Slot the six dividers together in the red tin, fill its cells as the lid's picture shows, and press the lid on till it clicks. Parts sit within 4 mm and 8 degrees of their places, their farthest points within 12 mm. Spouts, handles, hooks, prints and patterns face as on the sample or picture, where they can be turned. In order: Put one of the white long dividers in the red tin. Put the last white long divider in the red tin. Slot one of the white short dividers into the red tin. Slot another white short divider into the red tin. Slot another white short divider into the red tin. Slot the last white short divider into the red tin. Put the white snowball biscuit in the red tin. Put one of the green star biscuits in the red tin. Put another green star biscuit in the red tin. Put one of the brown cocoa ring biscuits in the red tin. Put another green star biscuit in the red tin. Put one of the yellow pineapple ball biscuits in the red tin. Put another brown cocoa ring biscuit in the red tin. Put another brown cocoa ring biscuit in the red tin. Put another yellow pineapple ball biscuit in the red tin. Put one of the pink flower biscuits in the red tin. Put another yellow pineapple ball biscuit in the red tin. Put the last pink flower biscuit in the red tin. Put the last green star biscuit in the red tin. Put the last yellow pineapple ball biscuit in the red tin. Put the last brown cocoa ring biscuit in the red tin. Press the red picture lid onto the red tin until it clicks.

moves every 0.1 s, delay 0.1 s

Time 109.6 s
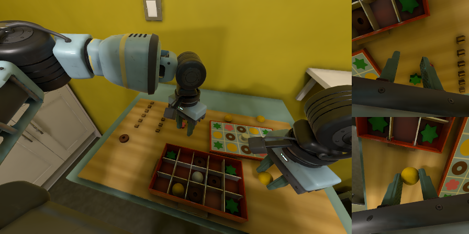C544 R556586280500600500488500599031e624528245 L508587325500600499433500574039e433522312 E515544

R465503499500508501500 L497505532501510500500
R477505499500506501500 L499508521501507500500
R489504499 L500506509
hold
hold
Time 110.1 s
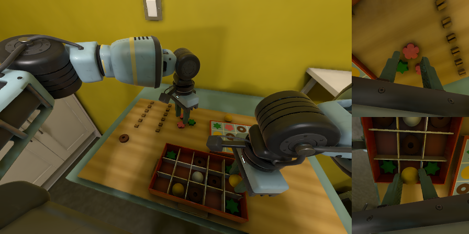C544 R539588279500600500502500600031e613527257 L506590340499600500446500584039e435526313 E515544

hold
R501507500 L500510501500501499500
R501514500 L500520501
R501512500e499503501 L499521500
R501506500 L500516500
